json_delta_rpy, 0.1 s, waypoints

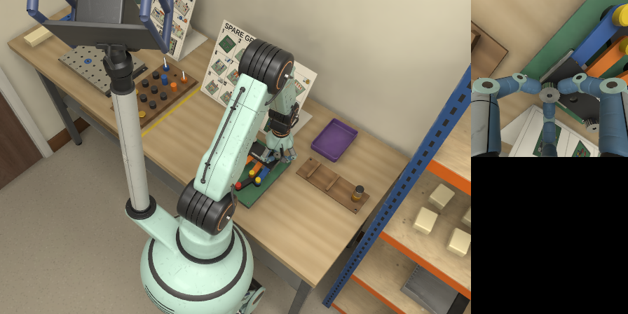R 375 46 45, -1 -1 -100, -24 97 0, 26, tips 0 -21 131, 18 10 131, -18 10 131. Base. Camera -372 -378 1322, 43 35 -83, 64 -77 0

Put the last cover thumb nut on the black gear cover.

{"arm": {"position": {"x": 0.1, "y": 0.0, "z": -0.1}, "rotation": {"roll": 0.5, "pitch": 0.0, "yaw": 41.0}, "grip": 0.17, "thumb": {"thumb_x": 0.0, "thumb_y": 0.2, "thumb_z": -0.1}, "index": {"index_x": -0.1, "index_y": -0.2, "index_z": -0.1}, "middle": {"middle_x": 0.3, "middle_y": -0.1, "middle_z": -0.2}}, "base": {"forward": -0.2, "left": 0.4, "turn_left": 0.0}}
